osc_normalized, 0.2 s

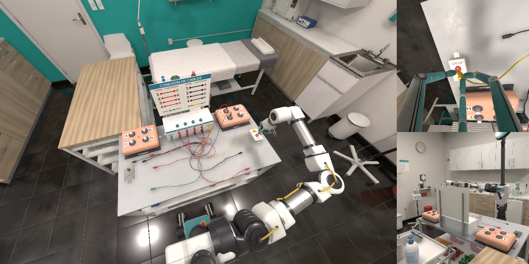R 536 -618 141, 21 -13 -97, 62 78 3, 16, tips 0 -26 199, 8 4 200, -8 4 200. Base. Camera 142 -30 976, 53 -14 -84, -27 -96 -1

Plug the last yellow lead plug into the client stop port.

[0.076, -0.055, 0.053, 0.161, -0.100, -0.119, 0.98, 0.000, 0.000, 0.000, 0.000, 0.000, 0.000, 0.000, 0.000, 0.000, 0.000, 0.000, 0.000]
